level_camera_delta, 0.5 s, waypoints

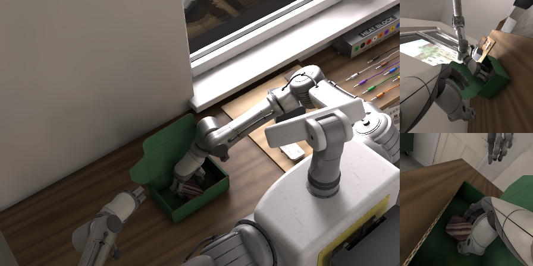R -165 1584 1134, 0 100 0, -85 0 -53, 55, tips 12 13 134, 26 84 135, 7 84 135, -11 47 60. L -332 1441 977, -8 79 60, -70 39 -60, 55, tips 13 -15 134, 25 -87 136, 7 -86 135, -11 -44 71. Base. Camera 2383, -6 75 66, 100 8 0

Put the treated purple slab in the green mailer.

R500501500500500500532t498487500i499523499m500523500r500498507 L500500500500500500499t500500500i500500500m500499500r500500500 B500500500
